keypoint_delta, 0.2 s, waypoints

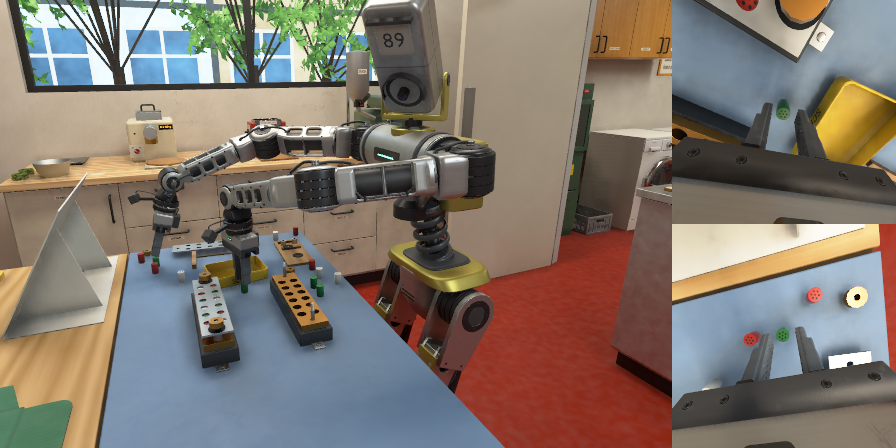R -520 461 1188, -29 95 -11, -35 0 94, 30. L -238 470 1017, 0 100 -1, -60 0 80, 30. Base. Camera 513, 0 31 95, 100 1 0

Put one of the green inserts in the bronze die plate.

R498516504510500495498500489 L502512500495500496505500504 B500500500
